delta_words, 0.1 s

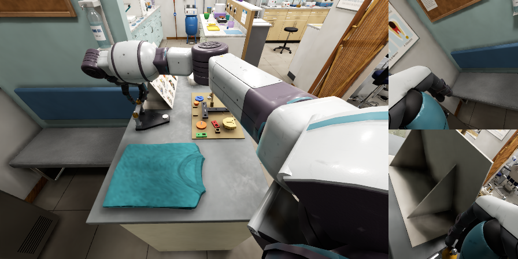R -303 452 673, 0 100 1, 79 -1 62, 23, tips 21 33 153, 33 76 155, 9 76 155. L -562 103 207, 0 100 0, 73 0 -68, 119, tips 22 14 152, 30 -130 154, 6 -130 154. Base. Head -47 45. Camera 570, 0 71 70, 100 0 0

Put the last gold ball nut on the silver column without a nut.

R right 0 ccw 15 open 13t500496500i500510500m500509500 L right 0
